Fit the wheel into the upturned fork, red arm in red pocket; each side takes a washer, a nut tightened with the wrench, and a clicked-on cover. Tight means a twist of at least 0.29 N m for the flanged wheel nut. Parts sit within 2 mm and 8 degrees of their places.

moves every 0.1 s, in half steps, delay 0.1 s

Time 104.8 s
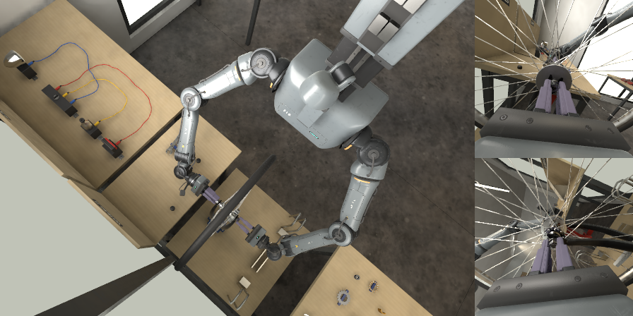C573 R515839296577500436474591469015e485777396 L539839275424500564564498576015e637777261

R500500498578500434500 L498500502420500566500
R500500498578500434500 L498500502422500566500
R500500500560500449500 L498500502440500551500
R500500500529500477500 L498500502471500523500
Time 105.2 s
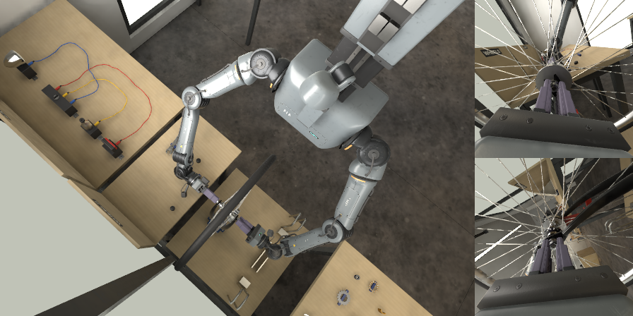C573 R515839296576500435522594526015e486779397 L539839275423500564547568556015e631779264

R500500500507500495500 L500500502493500505500
hold
hold
R500500500500500500508 L498500502502502500508
hold
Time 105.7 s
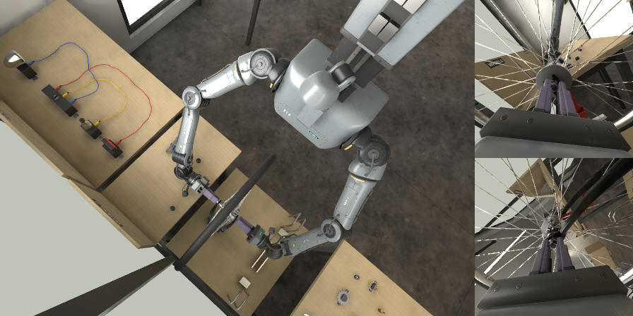C573 R515839296576500435527591532015e486780397 L539839275423500564542575550015e630779264

L498500502502500498500
hold
L500500498
hold
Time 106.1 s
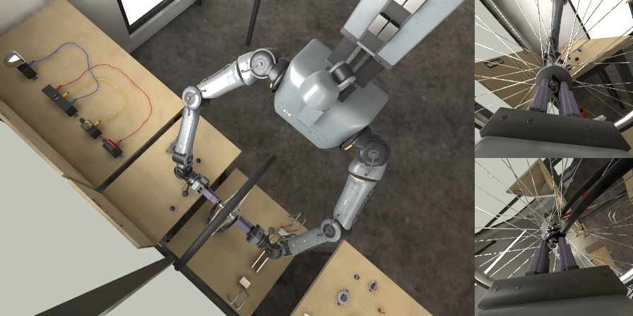C573 R515839296576500435527591532023e486780397 L539839275424500565543575550023e630778264

R500500500480500516500 L502500498518500485500
R500500498449500543500 L500500500550500459500
R500500500429500561500 L500500500573500439500
R500500500422500566500 L500500500580500434500
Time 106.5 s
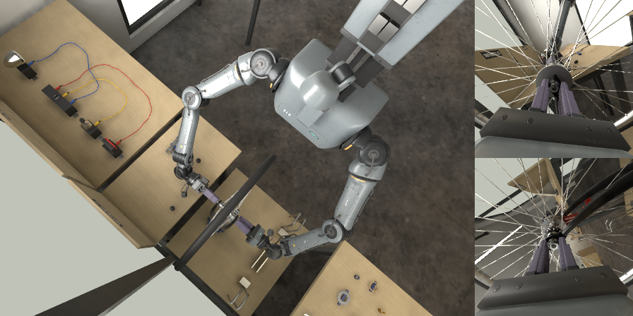C573 R515839296576500435513598515023e486779397 L539839275424500565553558562023e632778263

R500500500422500566500 L500500500578500434500
R500500500422500564500 L500500502578500434500
R498500500420500564500 L502500500578500434500
R500500500420500566500 L502502500580500434500
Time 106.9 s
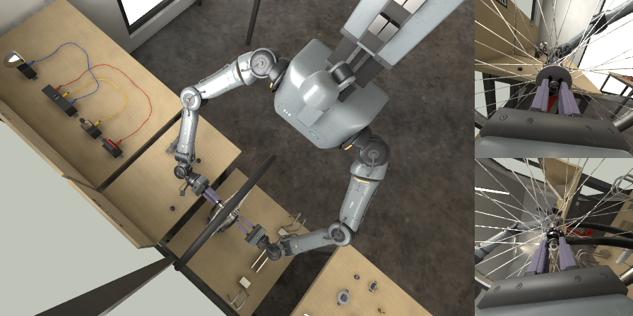C573 R515839296576500435465584459023e485777396 L539839275424500565564483575023e637776261

R502500500422500566500 L500500500578500434500
R500500500422500564500 L498500500578500434500
R500500500420500564500 L500500498578500434500
R500500500422500566500 L502500500578500434500
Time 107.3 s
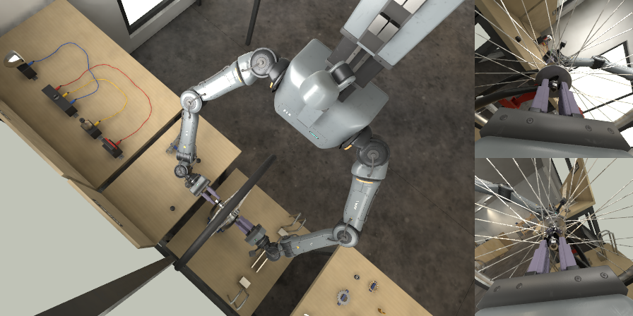C573 R515839296576500435437521425023e485777393 L539839275424500565537418544023e641777261

R500500500422500566500 L500500500578500434500
R500500500422500566500 L500500500578500434500
R502500500422500564500 L500500500578500434500
R500500500420500564500 L500500500578500434500
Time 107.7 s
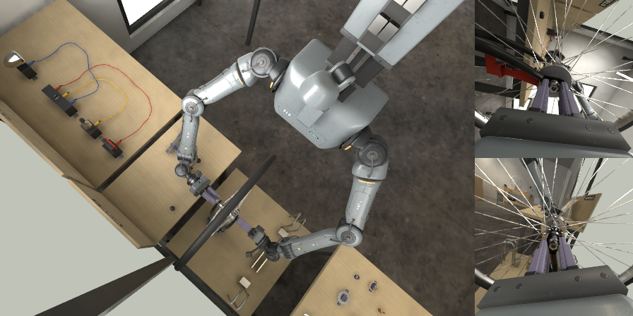C573 R515840296576501435446445436023e486777389 L539839275424500565489401487023e644778262

R500500500440500551500 L500500500560500449500
R500500500472500525500 L500500500529500477500
L498502500507500495500
hold
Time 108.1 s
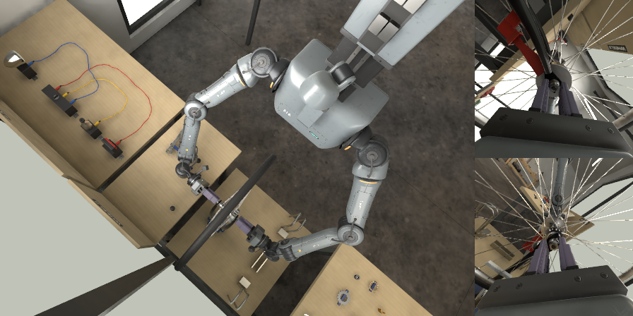C573 R515839296576500435473409468023e488778386 L539839275424500564457425449023e645779263

L500500500
R502500500500500498490 L502498500498500500490
hold
L500500500
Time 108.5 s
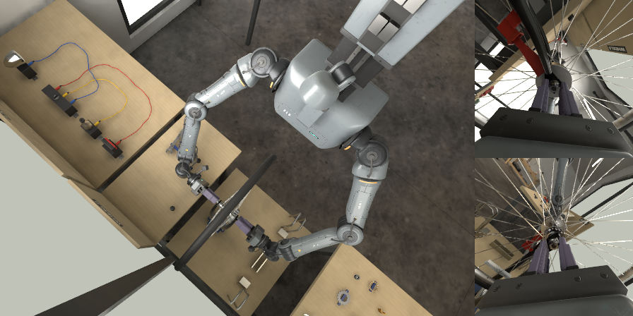C573 R515839296576500435473409468023e488778386 L539839275424500564457425449023e645779263

hold
hold
hold
R500500500518500487500 L500500500482500515500
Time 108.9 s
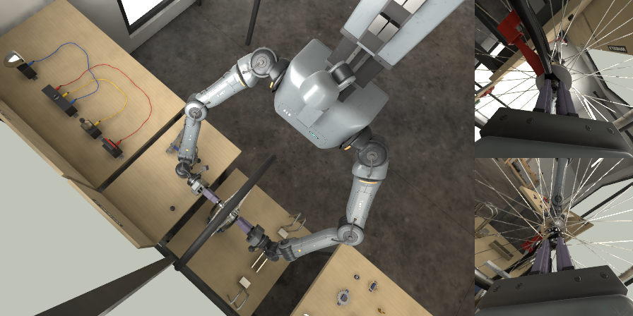C573 R515839296576500435472409468014e488778386 L539839275424500564457425449015e645779263

R500500500550500459500 L500500500450500541500
R500500500573500439500 L500500500429500561500
R500500500580500434500 L500500500422500566500
R500500500578500434500 L500500500420500566500
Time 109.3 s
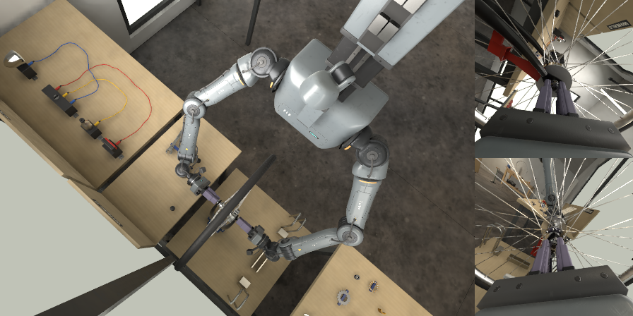C573 R515839296576500435451434442015e486777388 L539839275424500564481405476015e644778262

R500500500578500434500 L500500500420500566500
R500500500578500434500 L500500500422500566500
R500500500578500434500 L500500500422500566500
R500500500578500434500 L500500500420500566500
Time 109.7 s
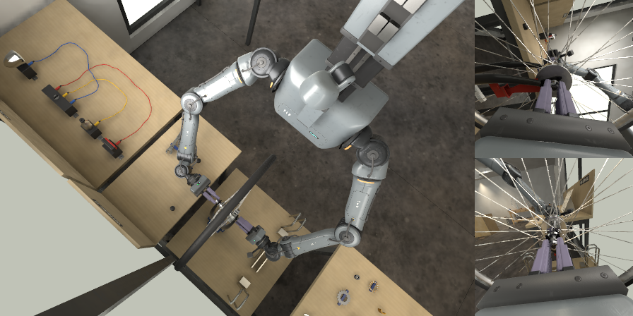C573 R515839296576500435436507424015e485777392 L539839275424500565530411535015e642777261

R500500500580500434500 L500498500420500564500
R500500500580500434500 L500498500422500564500
R500500500578500434500 L500498500422500566500
R500500500578500434500 L500498500422500568500e471508509
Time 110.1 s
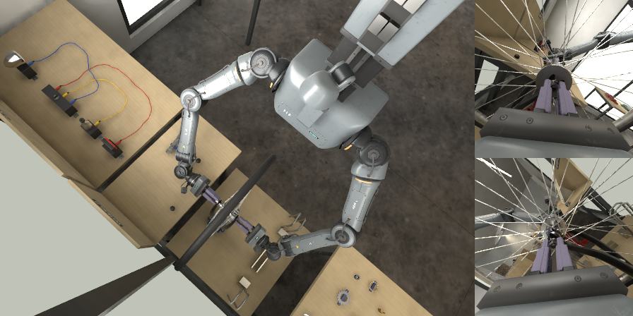C573 R515839296577500436458576450015e485777395 L539840275424501564561470573015e638776261

R500500500578500436500 L500498500422500566500
R500500500578500436500 L500500500422500566500
R500500500578500434500 L500500500422502566500
R500500500560500449500 L500500500440500551500
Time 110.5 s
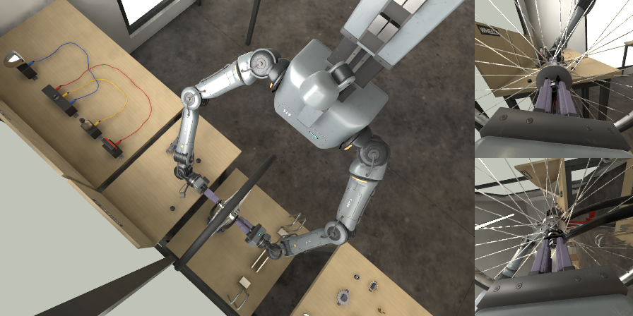C573 R515839296577500436504600505015e486779397 L539839275423500564557546568015e633778263

R500500500530500477500 L500500500471500523500
L500500500493500505500
hold
hold
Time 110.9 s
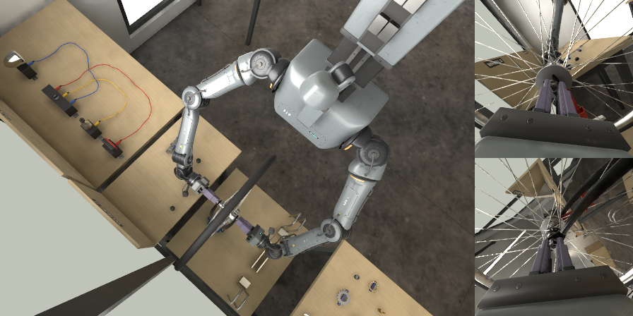C573 R515839296577500436527590533015e486780397 L539839275424500565543575551015e630779264

R500500500498500500508 L500500500500500500508
hold
hold
hold
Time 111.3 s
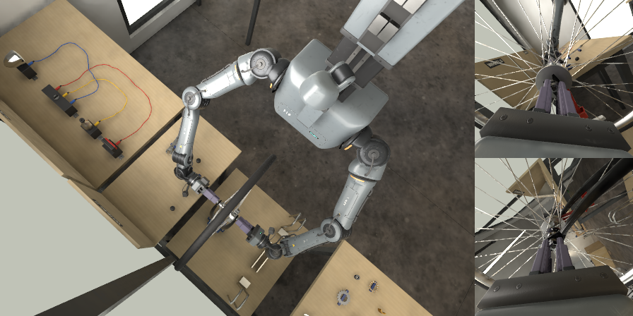C573 R515839296577500436527591532015e486780397 L539839275424500565543575551015e630779264

hold
hold
R500500500482500515500 L500500500520500484500
R500500500450500541500 L500500500551500457500
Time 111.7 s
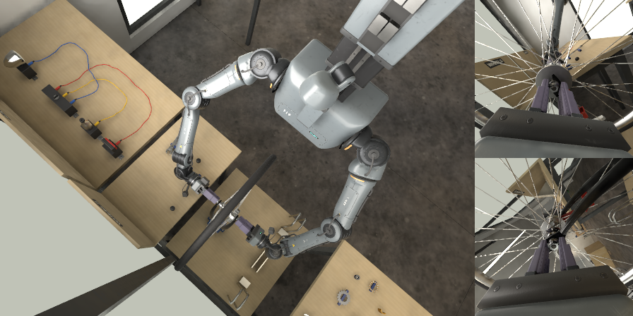C573 R515839296577500436527591532023e486780397 L539839275424500565543575551023e630779264

R500500500429500559500 L500500500571500439500
R500500500422500566500 L500498500578500436500
R498500500420500566500 L500500500580500434500
R500500500422500564500 L500500502578500434500
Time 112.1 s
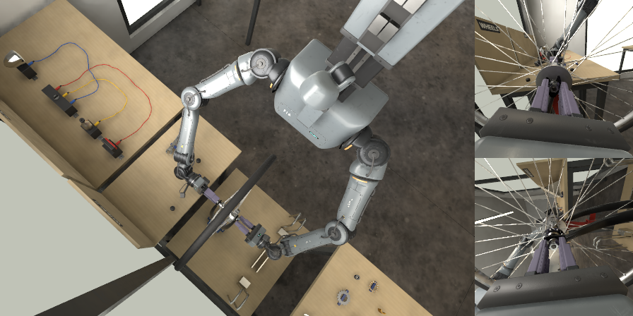C573 R515839295577500436488598486023e485778397 L539839275423500564563522575023e634777262

R500500500422500564500 L500500500578500434500
R500500500420500566500 L500500498578500434500
R500500500420500566500 L500500500578500434500
R500500500422500564500 L500500500578500434500
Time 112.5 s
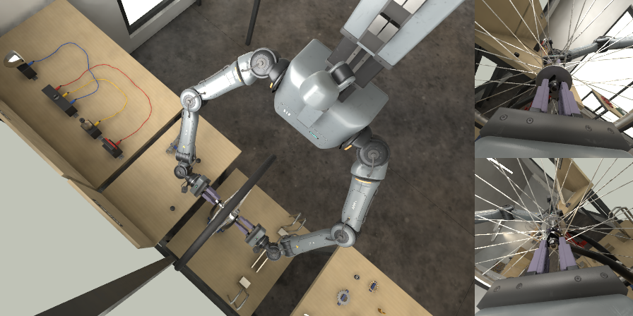C573 R515840296577500436447556437023e484777395 L539839275424500564554446565023e639776261

R502500500422500564500 L502500500578500436500
R500500500422500564500 L500500500578500436500
R500500500420500566500 L500500500578500434500
R500500500422500566500 L500500500578500434500
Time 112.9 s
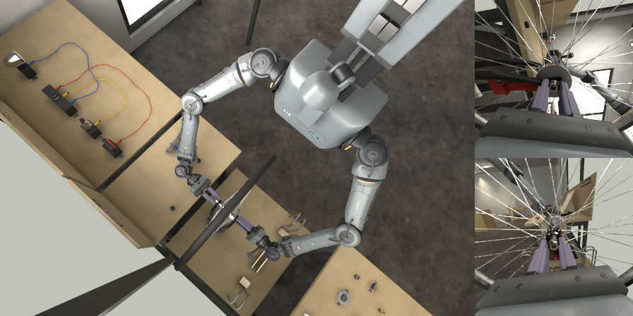C573 R515839296576500436437482425023e485777391 L539839275424500564515402517023e643777261

R500500500422500564500 L500502500578500434500
R500500500422500564500 L500500500578500434500
R502500500438500551500 L500500500562500449500
R500498498470500523500 L500500500529500477500
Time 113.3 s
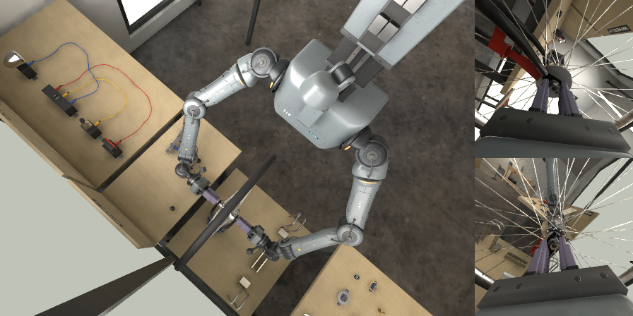C573 R515840296576500435463418457023e487778387 L539839275423500564466415459023e645779262

L500500500507502495500
hold
R502500500502500500500 L498500500498500500500
hold
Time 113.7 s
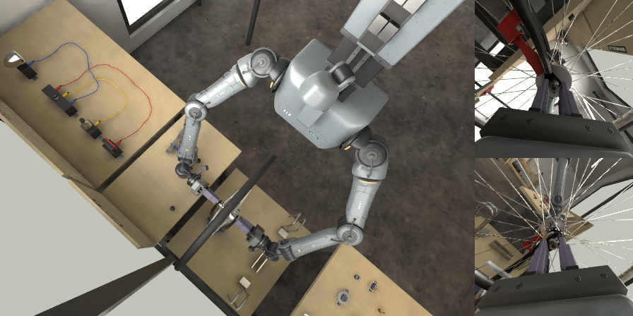C573 R515839295576500435473409468023e488779386 L539839275424500565457426449023e644779263

L500500500
R498500500500500500490 L502500500500500500490
hold
L500500500
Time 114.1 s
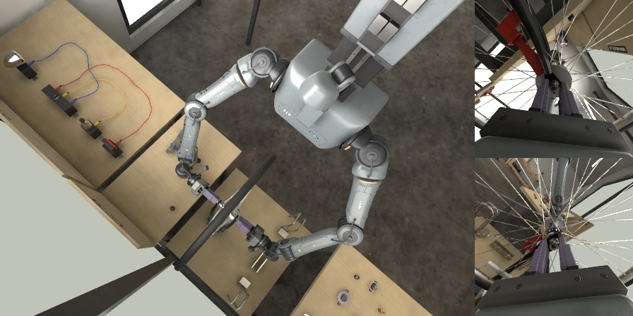C573 R515839296576500435473409468023e488778386 L539839275424500565457425449023e645779263

hold
hold
hold
R500500500518500485500 L500500500482500515500
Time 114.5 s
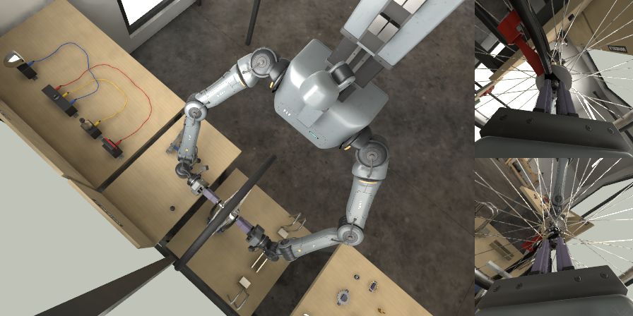C573 R515839296576500435473409468015e488778386 L539839275424500565457426449015e645779263

R500500500550500459500 L498500500451500543500
R500500500571500441500 L498500500427500561500
R500500500578500434500 L498500500422500564500
R500500500580500434500 L498500500422500564500
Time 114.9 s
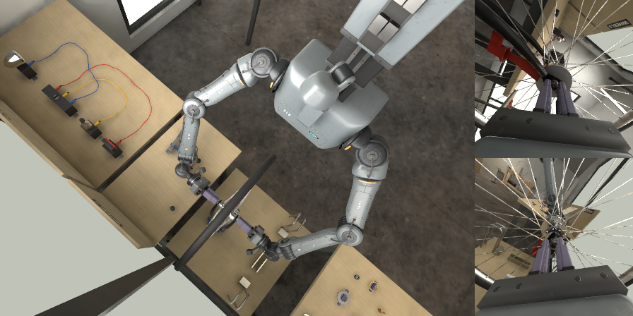C573 R515839296576500435452434442015e486777388 L539839275424500565481405477015e644778262

R500500500578500434500 L498500500422500566500
R500500500578502434500 L498500500420500566500
R500500500578502434500 L498500500420500566500
R500500500580500434500 L498500500422500566500
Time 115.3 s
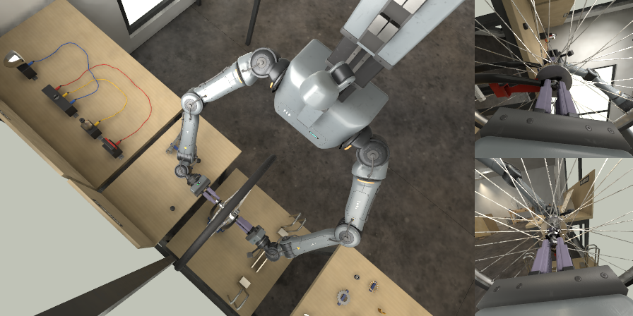C573 R515839296576500435435507424015e485777392 L539839275424500565530411535015e642777261

R500500500578500434500 L498500500422500566500
R500500498578500434500 L498498500422500566500
R500500498578500434500 L498498500422500566500
R500500498578500436500 L498498500422500566500e473504507
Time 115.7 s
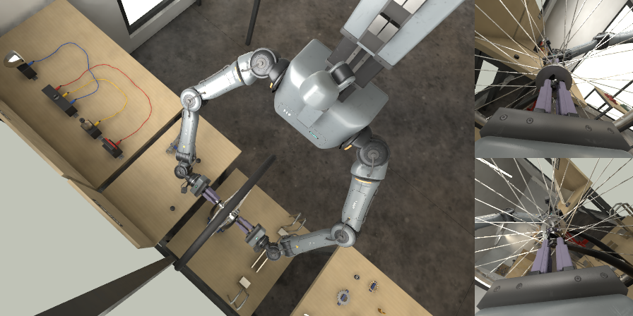C573 R515839296576500435458576450015e485777395 L539840275424500565562470573015e638776261

R500500498580500434500 L498498500420500566500
R500500498580500434500 L498500500420500566500
R500500498578500436500 L498500500422500566500
R500500498561500451500 L500500502440500551500
